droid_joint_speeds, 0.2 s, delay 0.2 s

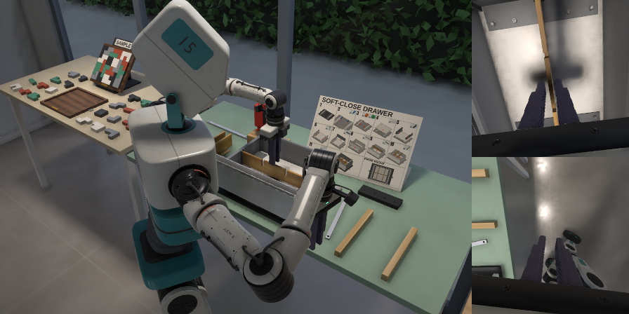R joints 107 82 -85 123 -75 107 113, 330 -360 214, -1 0 -100, -94 -35 0, 18. L joints 91 37 -86 103 91 -94 6, 448 149 129, 0 1 -100, 86 50 0, 18. Torso joints 401. Base. Camera -115 -1039 1027, 27 79 -56, 94 -35 -4

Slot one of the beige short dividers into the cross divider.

[0.00, 0.01, 0.00, 0.00, 0.00, 0.00, -0.01, 0.86, 0.01, 0.64, 0.09, 0.38, 0.09, -0.09, 0.67, 0.84, 0.000, 0.000, 0.000, 0.00]
